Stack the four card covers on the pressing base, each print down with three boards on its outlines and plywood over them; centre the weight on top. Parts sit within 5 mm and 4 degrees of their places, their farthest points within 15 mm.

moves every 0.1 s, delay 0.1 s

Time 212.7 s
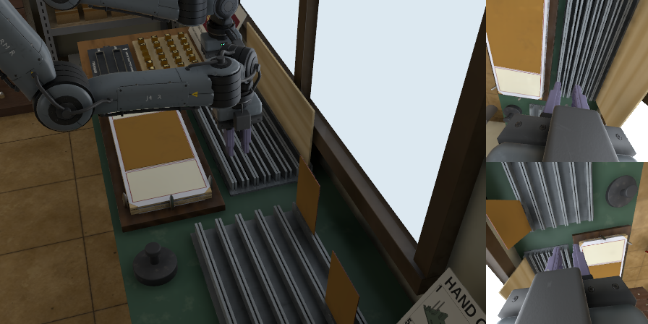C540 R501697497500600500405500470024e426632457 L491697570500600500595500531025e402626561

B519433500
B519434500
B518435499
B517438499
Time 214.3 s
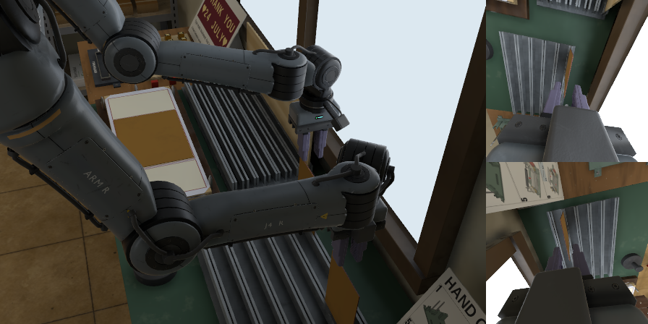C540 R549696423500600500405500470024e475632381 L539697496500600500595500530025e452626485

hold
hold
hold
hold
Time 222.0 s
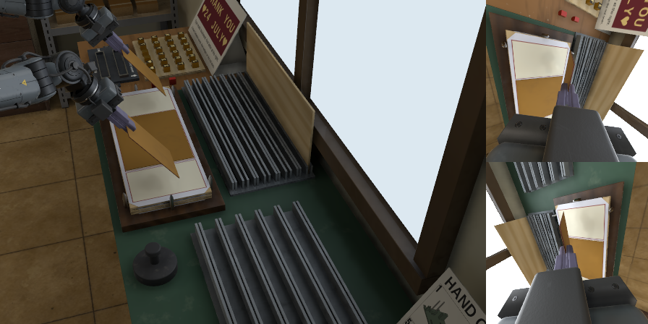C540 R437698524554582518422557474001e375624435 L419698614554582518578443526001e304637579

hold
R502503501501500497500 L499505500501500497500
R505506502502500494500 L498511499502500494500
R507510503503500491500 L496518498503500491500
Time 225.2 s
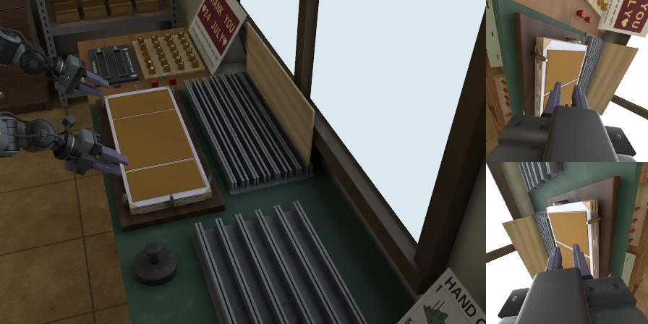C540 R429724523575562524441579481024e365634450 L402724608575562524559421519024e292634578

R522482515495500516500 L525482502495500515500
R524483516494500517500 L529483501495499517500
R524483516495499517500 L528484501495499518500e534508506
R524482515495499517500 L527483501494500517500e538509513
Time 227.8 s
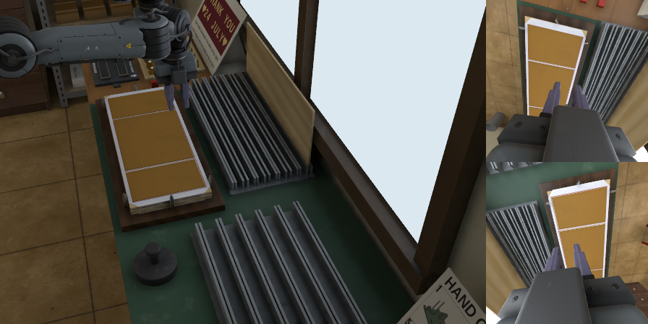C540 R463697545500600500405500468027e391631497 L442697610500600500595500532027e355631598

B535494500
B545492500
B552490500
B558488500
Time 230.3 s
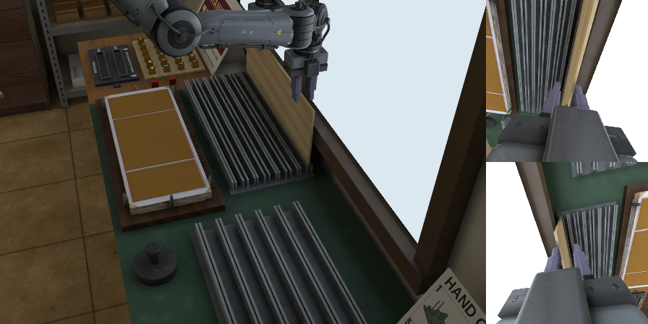C540 R541698555500600500405500468027e468625507 L519698621500600500595500532027e432626605

R506517501 L504516502
R502519500 L501519500
R500518500 L500518499
R500514500 L500514500
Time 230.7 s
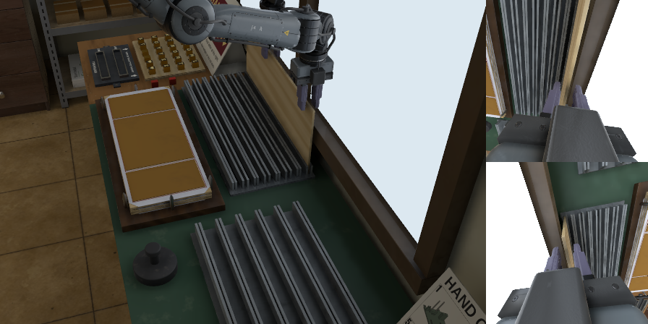C540 R543705556500600500405500468027e474620509 L521705621500600500595500532027e438622605

R500507500
L499502500
R500500500
R500500500500501500473 L501500500500500500473
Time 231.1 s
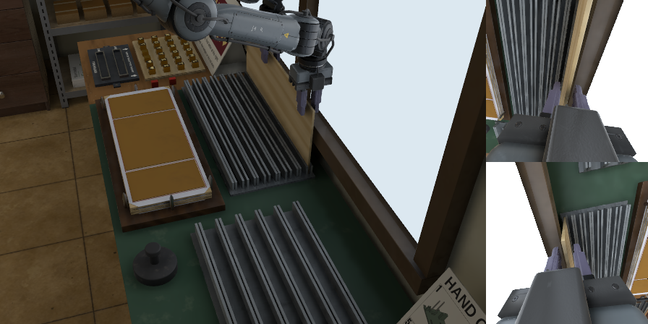C540 R543708556500600500405500468027e475619510 L521708621500600500595500532027e440620606

hold
R500500500
hold
hold
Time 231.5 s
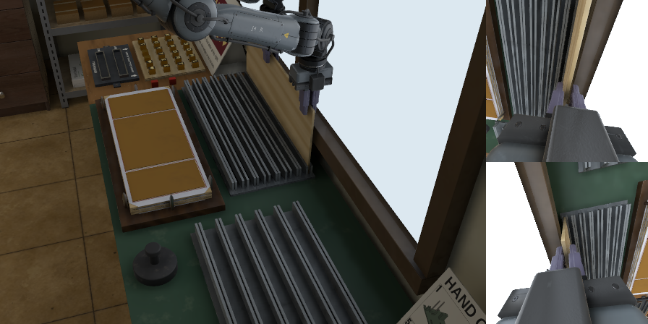C540 R543708556500600500405500469006e475619510 L522708621500600500595500532010e440620606

L500500501
R500498500 L500499501
R500491500 L500492501
R500483500 L500482501
R500474500 L500473501
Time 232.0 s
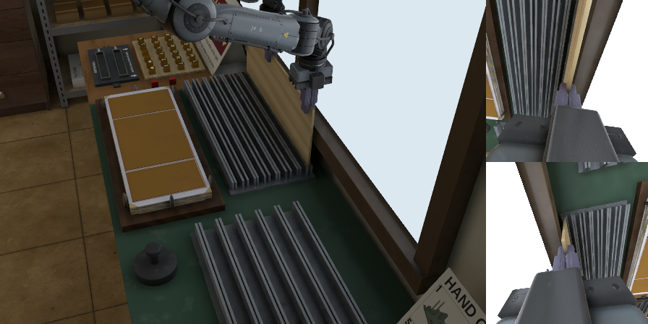C540 R543706556500600500405500469006e474619510 L521707621500600499595500531006e439621606

R498470499500500499500e490509494 L498470500501500499500
R491480496501500496500 L491479498502500496500
R481493492502500492500 L481493494503500492500
R469502488504500488500 L469502491504500488500
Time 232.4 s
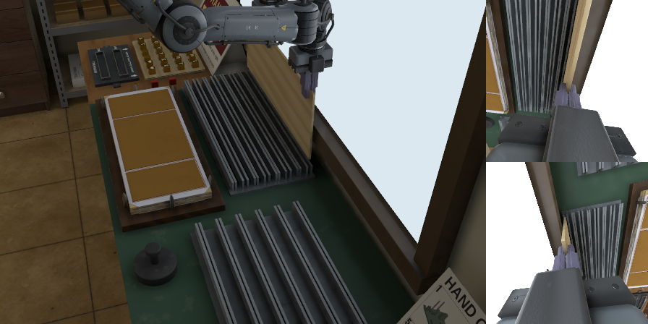C540 R542695556503600501405504469006e469625506 L520695621503600501595497531006e432626605

R463504487505500484500 L462503490505500484500
R460504486505500482500 L459503489506500483500
R459503486505500482500 L458503489506500483500e424515482
R460503488505500483500 L461503490506500483500e428507481
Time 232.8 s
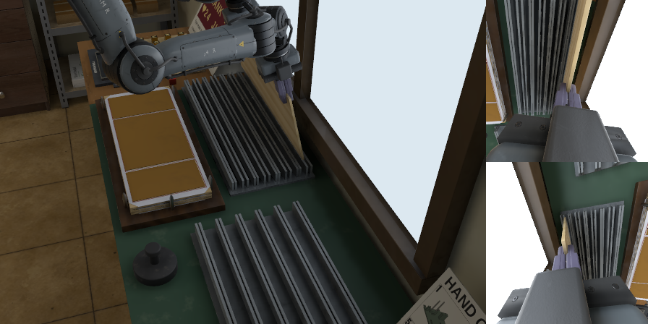C540 R526696551526596508409527470006e449636485 L505696616526596508592473530006e404638599

R462503489505500484500 L463502491506500484500
R465502490505500485500 L466501491506500485500
R467502490505500487500 L468501491505500487500
R471502490505500488500 L472501492504500488500
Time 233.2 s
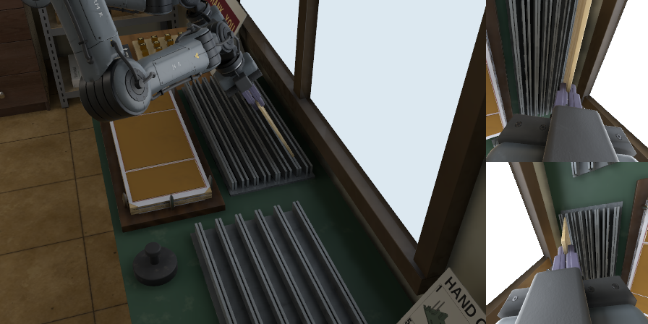C540 R510697546549586515418551473006e450629456 L488697611549586515582449527006e375638590

R477501492504500491500e513489491 L479500494503500490500
R485501494502500494500 L485500496502500493500
R494500497501499497500
L499499501
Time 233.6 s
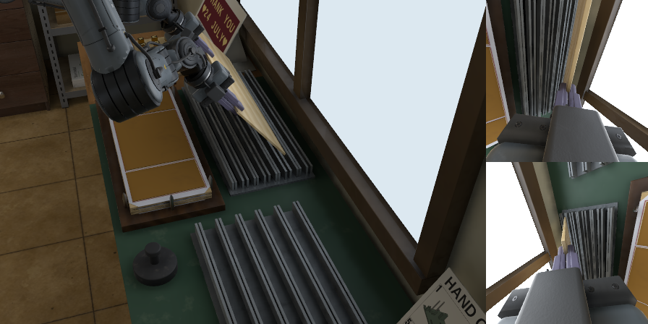C540 R499697542561577519426563477006e456624451 L478698607560577519574437524006e359634586

hold
hold
B498500500
B490499500
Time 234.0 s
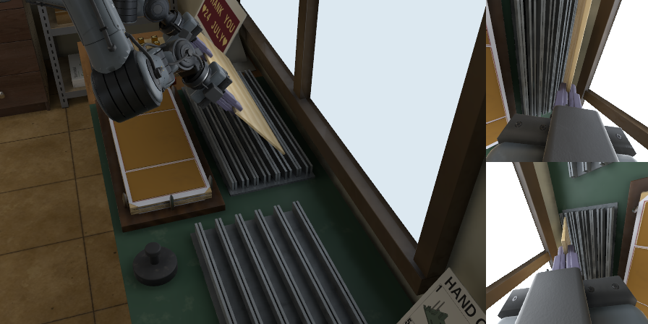C540 R499697542561577519427564477006e455624451 L478698607561577519573436523006e358634586

B478496500
B465494500
B454493501
B446491501
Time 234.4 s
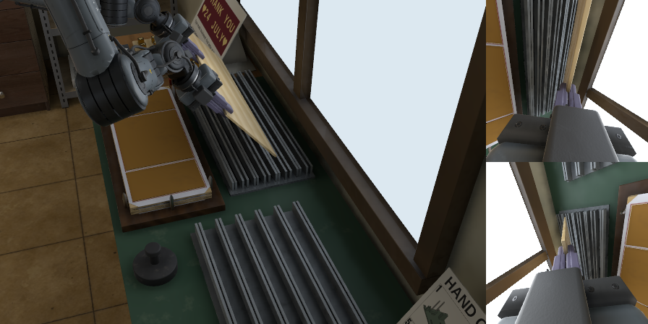C540 R491697538561577519427564477006e447624447 L470697603561577519573436523006e350634582

B441490500
B440490500
B444491501
B450492501
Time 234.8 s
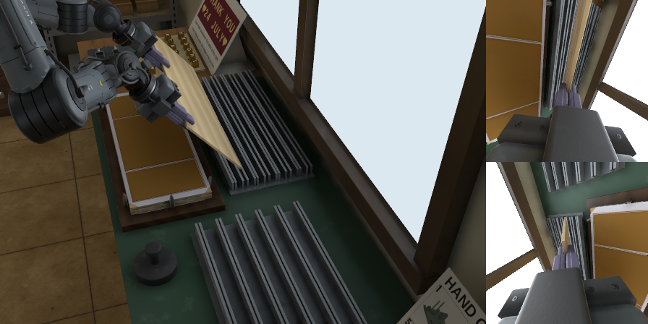C540 R467697526561577519427564476006e425624435 L446698591561577519574436523006e327634570

B459494500
B471496500
B484497500
hold
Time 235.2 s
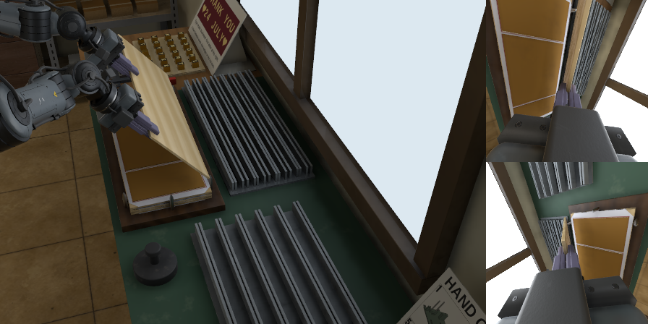C540 R450698518561577519427564476006e408624427 L429698583560577520574436524006e310634562

hold
hold
hold
hold
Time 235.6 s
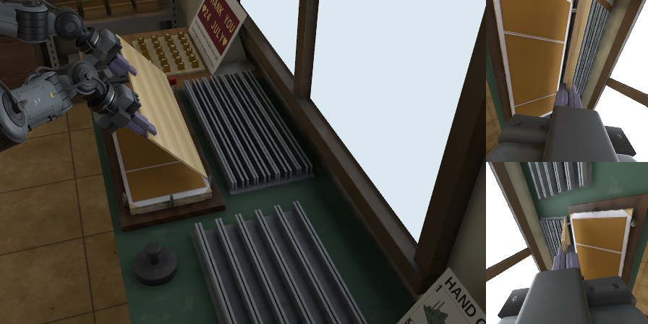C540 R450697518561577520427564476006e407624426 L429697583561577520573436523006e309634561

hold
R499506500501500498500 L499506500501500498500
R498514499501500496500 L498514499501500496500
R496520499501500494500 L497521499501500494500
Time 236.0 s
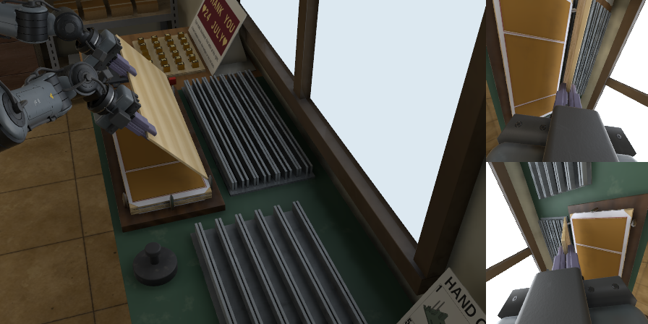C540 R450698518562576520427565477006e406624426 L429699582562576520573435523006e309634561

R497523499502500494500 L498523499502500494500
R500519500501500496500 L500519500502500496500
R502512500500500498540e500503507 L502512500501500498528
R503505501500500499540 L503505501
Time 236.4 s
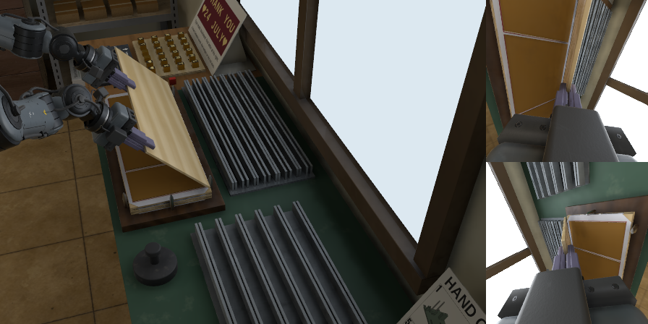C540 R448708517567571521432570478006e403628430 L427708582567571521568430522006e308634563

R501502500500500500540
R501500500500500500540
R500500500500500500530
hold
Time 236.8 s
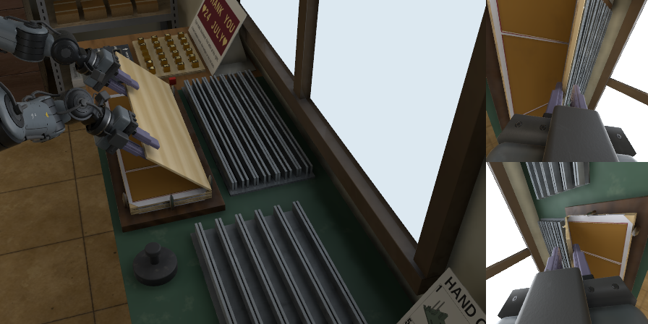C540 R449709517567571522433571478033e404628431 L428709582567571522567429521027e309634563

hold
hold
R499499500 L500500500
R493499498 L496505499
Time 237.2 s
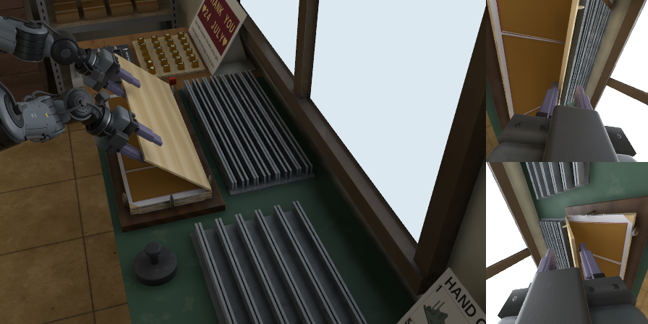C540 R449709517567571522433571478048e404628431 L428709582567571522567429521034e309634563

R486499495 L490512497
R477498492 L485519495
R473497487499500501500e492499492 L483524494
R480498478498500504500e499491482 L482527494
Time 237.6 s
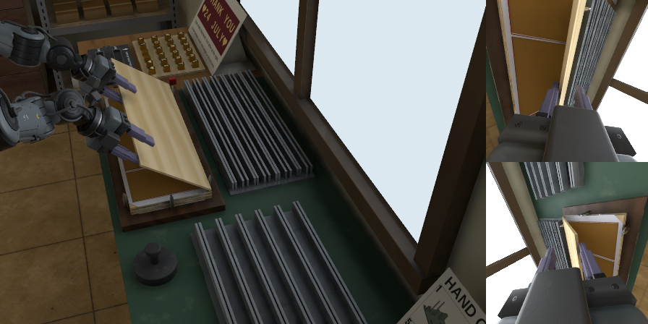C540 R443708515567571522433571478048e401628430 L424714581568570522567429521034e308634563

R492500469497500509500 L484527495
R500502460497500513500 L488526496
R504504455496500515503 L491525496
R507508456495500516500 L493522497
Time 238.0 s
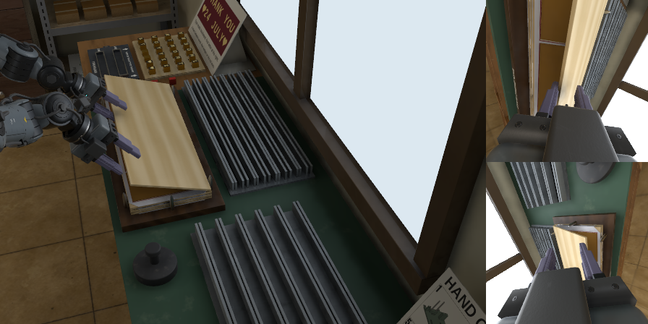C540 R438708502558579519424561476048e402620417 L417727579568570522567429521034e308634563

R510512461495500516505e492482476 L494518498
R513519466495500517500e484497489 L493514498
R514526468494500518509e484510504 L491509498
R517528470494500517500e487520516 L490500497
